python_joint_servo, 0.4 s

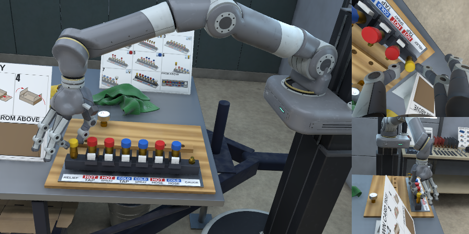R joints -12 64 -11 48 -10 78 -57, 811 112 115, 4 3 -100, 79 61 6, 23, tips 0 -26 176, 30 95 176, 0 21 178, -30 97 175. Torso joints 837. Camera 699 988 707, -18 -85 -49, -98 15 10
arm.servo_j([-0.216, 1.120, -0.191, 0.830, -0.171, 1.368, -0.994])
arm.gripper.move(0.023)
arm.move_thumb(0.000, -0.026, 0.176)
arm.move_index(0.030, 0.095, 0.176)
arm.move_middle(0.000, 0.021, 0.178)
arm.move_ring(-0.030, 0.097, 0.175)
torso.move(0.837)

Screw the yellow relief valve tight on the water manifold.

arm.servo_j([-0.156, 1.150, -0.068, 0.759, -0.289, 1.440, -1.574])
arm.gripper.move(0.029)
arm.move_thumb(0.000, -0.028, 0.176)
arm.move_index(0.030, 0.094, 0.176)
arm.move_middle(0.000, 0.023, 0.178)
arm.move_ring(-0.030, 0.102, 0.173)
